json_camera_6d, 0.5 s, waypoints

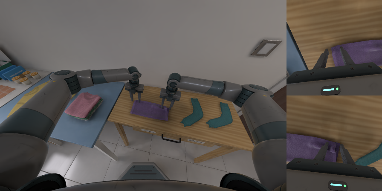R 178 88 739, 0 67 75, 97 19 -17, 50. L -61 37 785, 0 67 75, 97 19 -17, 50. Base. Head 0 48. Camera 1416, 0 -67 -75
{"right": {"position": [0.178, 0.088, 0.739], "rotation": [0.259, -0.722, 0.642, 0.966, 0.192, -0.174], "gripper": 0.050}, "left": {"position": [-0.061, 0.037, 0.785], "rotation": [0.257, -0.721, 0.643, 0.966, 0.191, -0.172], "gripper": 0.050}, "base": [0.000, 0.000, 0.000], "head": [-0.002, 0.837]}

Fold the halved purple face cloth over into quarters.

{"right": {"position": [0.222, 0.059, 0.690], "rotation": [0.085, -0.742, 0.665, 0.996, 0.062, -0.058], "gripper": 0.051}, "left": {"position": [-0.048, 0.009, 0.732], "rotation": [0.255, -0.722, 0.643, 0.967, 0.194, -0.165], "gripper": 0.050}, "base": [0.000, 0.000, 0.000], "head": [-0.003, 0.838]}
